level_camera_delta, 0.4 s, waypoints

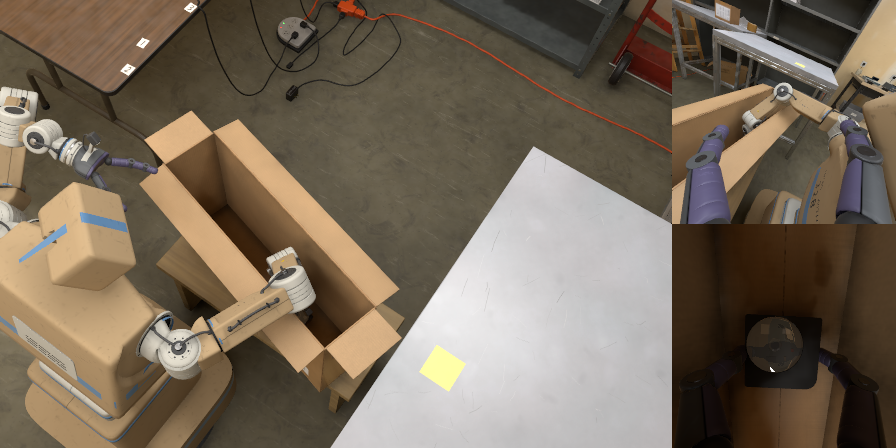R -37 2011 723, 6 99 -11, -76 -2 -65, 75, tips 0 -48 146, 0 43 146. L -389 1404 801, 88 27 -39, -28 -37 -89, 126, tips 0 75 146, 0 -74 147. Camera 2411, 4 89 46, 100 -5 0

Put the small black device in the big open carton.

R501500501500500500485t500534494i500453485 L500500500
